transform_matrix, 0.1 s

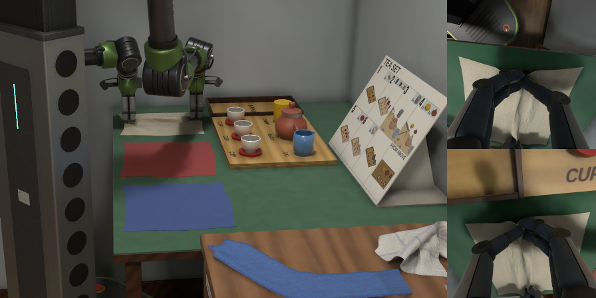R 482 21 15, -2 -1 -100, -66 -75 2, 0, tips 0 -5 141, 12 7 144, -12 7 144. L 326 156 15, -2 -2 -100, 66 75 -2, 0, tips 0 5 142, 12 -6 144, -12 -7 144. Base. Camera -1157 -1455 763, 72 59 -36, 64 -77 2
right matrix: 0.750 -0.661 -0.016 0.482 -0.661 -0.750 -0.014 0.021 -0.003 0.021 -1.000 0.015; gripper: 0.000; thumb: 0.000 -0.005 0.141; index: 0.012 0.007 0.144; middle: -0.012 0.007 0.144
left matrix: -0.748 0.663 -0.017 0.326 0.664 0.748 -0.018 0.156 0.001 -0.025 -1.000 0.015; gripper: 0.000; thumb: 0.000 0.005 0.142; index: 0.012 -0.006 0.144; middle: -0.012 -0.007 0.144
base: 0.000 0.000 0.000

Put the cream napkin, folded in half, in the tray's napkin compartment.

right matrix: 0.750 -0.661 -0.016 0.482 -0.661 -0.750 -0.015 0.021 -0.002 0.022 -1.000 0.015; thumb: 0.000 0.013 0.131; index: 0.012 -0.009 0.137; middle: -0.012 -0.009 0.137
left matrix: -0.748 0.663 -0.017 0.326 0.663 0.748 -0.017 0.156 0.002 -0.024 -1.000 0.015; thumb: 0.000 -0.014 0.130; index: 0.012 0.009 0.137; middle: -0.012 0.009 0.136
